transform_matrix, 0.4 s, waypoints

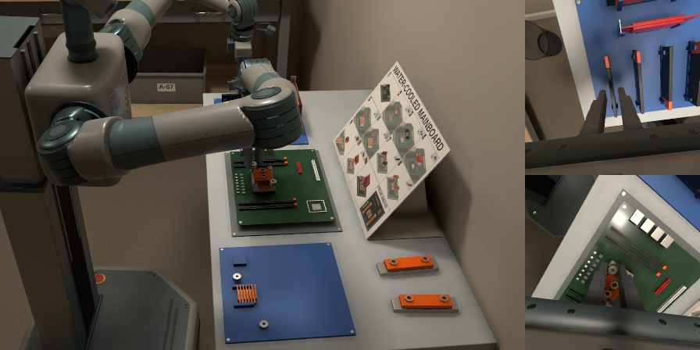R 448 36 920, 0 0 -100, 84 55 0, 21. L 403 425 922, 0 0 -100, 10 -99 0, 23. Base. Camera 444 -1229 1863, 2 79 -61, 100 0 4
right matrix: -0.546 0.838 0.000 0.448 0.838 0.546 -0.004 0.036 -0.003 -0.002 -1.000 0.920; gripper: 0.021
left matrix: 0.994 0.105 -0.003 0.403 0.105 -0.994 -0.001 0.425 -0.003 0.000 -1.000 0.922; gripper: 0.023
base: 0.000 0.000 0.000

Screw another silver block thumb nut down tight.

right matrix: -1.000 -0.019 0.002 0.447 -0.019 1.000 -0.003 0.036 -0.002 -0.003 -1.000 0.920
left matrix: 0.994 0.105 -0.003 0.403 0.105 -0.994 0.000 0.425 -0.003 0.000 -1.000 0.922
